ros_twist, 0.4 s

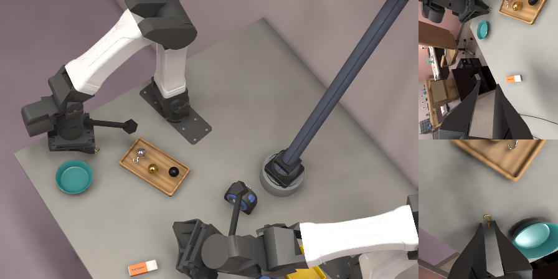R 280 -356 814, 8 -1 -100, 58 82 4, 19. L 309 -27 991, 32 -71 -63, -27 57 -78, 27. Camera 614 213 2140, -37 -27 -89, -71 70 9

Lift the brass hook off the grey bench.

right_twist: {linear: {x: 0.002, y: 0.001, z: -0.002}, angular: {x: 0.00, y: 0.01, z: 0.01}}
right_gripper: {position: 0.014}
left_twist: {linear: {x: 0.000, y: 0.000, z: 0.000}, angular: {x: 0.00, y: 0.00, z: 0.00}}
left_gripper: {position: 0.027}
